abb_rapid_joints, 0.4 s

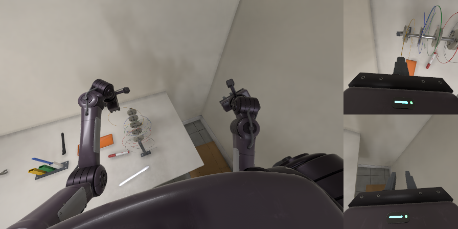R joints -12 -2 23 133 2 -67 -38, 477 -411 394, 73 -35 -58, 2 -85 53, 26. L joints 32 0 -4 77 -35 -92 -45, 642 169 290, 29 4 -96, -95 -11 -30, 0. Torso joints 945. Base. Camera 126 -19 846, 57 -15 -81, -26 -97 0
T_ROB_R: MoveAbsJ [-12.2,-2.1,22.6,133.3,1.8,-66.9,-38.3], vmax, fine, tool0;
T_ROB_R: g_MoveTo 26.0;
T_ROB_L: MoveAbsJ [31.9,0.3,-3.8,76.8,-35.1,-91.9,-45.1], vmax, fine, tool0;
T_ROB_L: g_MoveTo 0.0;
Set_torso [944.8];
Set_base [0.0,0.0,0.0];

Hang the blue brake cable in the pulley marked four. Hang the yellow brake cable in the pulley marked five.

T_ROB_L: MoveAbsJ [37.0,-1.1,-8.5,66.0,-32.3,-89.5,-44.0], vmax, fine, tool0;
Set_base [0.0,0.1,0.0];
